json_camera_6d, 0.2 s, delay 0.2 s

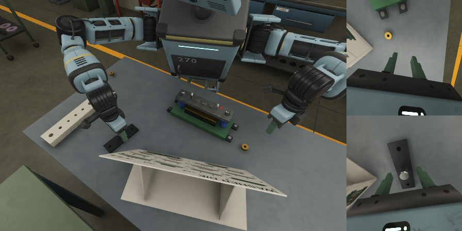R -223 73 717, 2 61 79, -73 -53 43, 65. L 359 43 614, 2 61 79, 87 -40 29, 37. Base. Camera 650, -2 -61 -79
{"right": {"position": [-0.223, 0.073, 0.717], "rotation": [-0.684, 0.588, -0.433, -0.730, -0.534, 0.428], "gripper": 0.065}, "left": {"position": [0.359, 0.043, 0.614], "rotation": [-0.492, -0.683, 0.540, 0.871, -0.398, 0.289], "gripper": 0.037}, "base": [0.000, 0.000, 0.000]}

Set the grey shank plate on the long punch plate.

{"right": {"position": [-0.222, 0.090, 0.738], "rotation": [-0.680, 0.590, -0.435, -0.733, -0.531, 0.426], "gripper": 0.065}, "left": {"position": [0.359, 0.043, 0.614], "rotation": [-0.492, -0.683, 0.540, 0.870, -0.399, 0.289], "gripper": 0.037}, "base": [0.000, 0.000, 0.000]}
